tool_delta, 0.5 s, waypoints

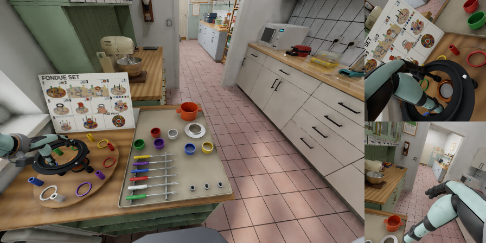R 183 -50 273, -45 84 31, 23 -23 95, 81, tips 13 -10 103, 18 89 104, 3 90 105. L -429 391 235, -6 100 -2, -3 -3 -100, 69, tips 12 -2 106, 20 -89 104, 6 -79 106. Base. Head -6 36. Camera 520, 1 69 72, 100 -2 0

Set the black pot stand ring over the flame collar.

R500500500i500500500 L500500499500500500511t507537482m499456483 B500500500
